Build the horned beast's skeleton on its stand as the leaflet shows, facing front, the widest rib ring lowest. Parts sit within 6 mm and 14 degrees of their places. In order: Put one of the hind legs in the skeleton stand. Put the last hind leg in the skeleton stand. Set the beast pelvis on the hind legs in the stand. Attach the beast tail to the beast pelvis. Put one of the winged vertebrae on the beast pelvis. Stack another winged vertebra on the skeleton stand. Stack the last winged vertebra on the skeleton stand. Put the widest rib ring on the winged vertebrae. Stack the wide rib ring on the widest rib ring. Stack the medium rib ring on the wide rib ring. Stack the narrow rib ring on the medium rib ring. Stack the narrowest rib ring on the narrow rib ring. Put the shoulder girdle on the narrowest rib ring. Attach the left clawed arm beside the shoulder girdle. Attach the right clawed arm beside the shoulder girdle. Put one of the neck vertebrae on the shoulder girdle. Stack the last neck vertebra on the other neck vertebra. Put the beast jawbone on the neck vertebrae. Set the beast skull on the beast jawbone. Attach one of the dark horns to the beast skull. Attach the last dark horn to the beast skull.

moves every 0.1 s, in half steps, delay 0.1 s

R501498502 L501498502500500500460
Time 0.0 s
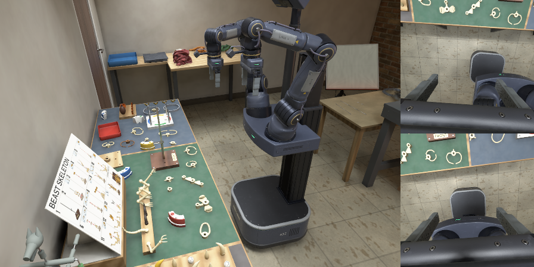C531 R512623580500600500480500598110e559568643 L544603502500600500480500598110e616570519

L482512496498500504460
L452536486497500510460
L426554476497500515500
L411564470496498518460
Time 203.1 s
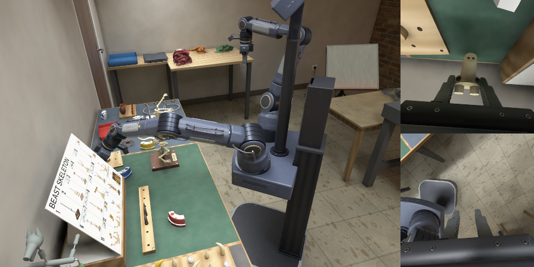C531 R559619634499600500529500596028e614569578 L362691507433573487520500402047e465624476

L570402529
L569402528
L569402531
L570402532500498497500
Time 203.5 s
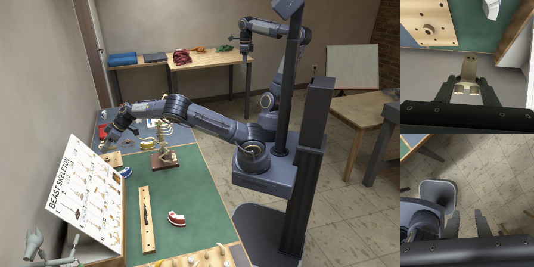C531 R559619634500600500529500596028e614569578 L377670513433573486520500402047e474605472

L569404531
L568404533
L568404536e538460501
L572408538500498500500e535466503
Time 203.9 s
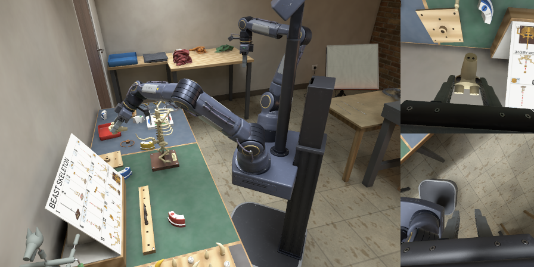C531 R559619634499600500529500596028e614569578 L392649520433573486521500402047e484592472

L580416539
L589428538
L601438536
L607454534502498499500
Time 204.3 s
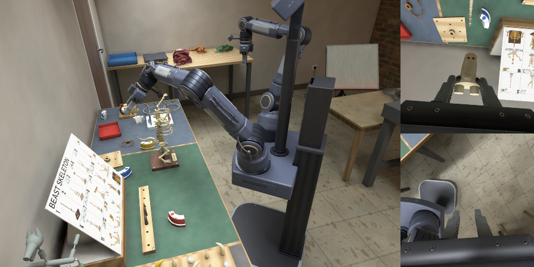C531 R559619634499600500529500596028e614569578 L409630528433573485522500402047e494584473

L613464532
L607478529
L584500521499498498500
L555518513
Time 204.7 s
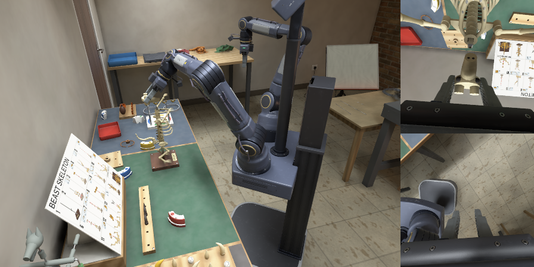C531 R559619634499600500529500596028e614569578 L432623535433573485522501403047e503577472

L526516505
hold
L502500499
hold
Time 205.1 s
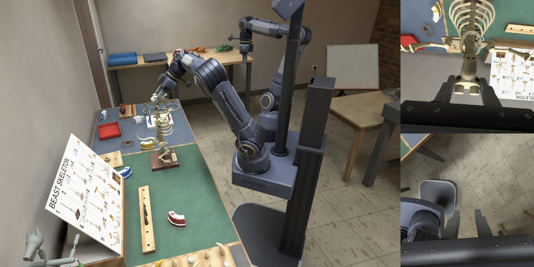C531 R559619634499600500529500596028e614569578 L440625537434573484523500403047e505576473

L500500497
L500502497503500500500
L500508497503502500500
L502514499
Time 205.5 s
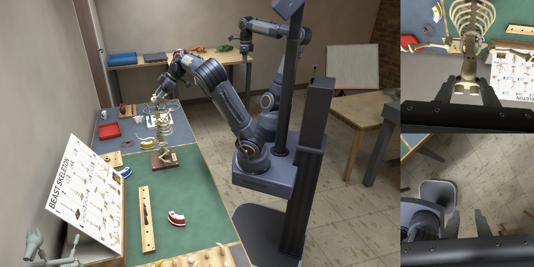C531 R559619634499600500529500596028e614569578 L439626537434574485523501403047e505576472

L502518499
L502520499
L502520499
L502514499
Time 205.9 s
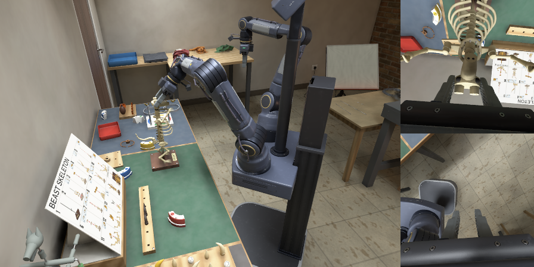C531 R559619634499600500529500596028e614569578 L439631537434574485523501403047e504576472

L502506499
hold
hold
L502500499502500499510
L502500499502500499509
